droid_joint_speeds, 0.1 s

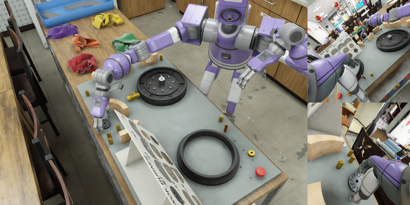R joints 107 46 -50 53 69 -64 -8, 708 -403 29, 0 1 -100, 99 12 0, 74, tips 15 2 124, 24 91 125, 7 91 125, -10 40 66. L joints 117 60 -31 128 103 -99 25, 398 173 247, 0 0 -100, -71 70 0, 96, tips 15 12 123, 21 -106 124, 4 -106 125, -13 -107 122. Torso joints 257. Base. Camera 1280 175 967, -61 -32 -73, -43 90 -4

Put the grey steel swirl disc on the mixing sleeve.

[-0.05, -0.01, 0.01, -0.02, 0.00, 0.05, -0.02, 0.23, 0.000, 0.000, 0.000, 0.000, 0.000, 0.000, 0.000, 0.000, 0.000, 0.000, 0.000, 0.000, 0.00, -0.01, -0.01, 0.00, -0.01, 0.00, 0.00, 0.00, 0.000, 0.000, 0.000, 0.000, 0.000, 0.000, 0.000, 0.000, 0.000, 0.000, 0.000, 0.000, 0.000, 0.000, 0.000, 0.00]
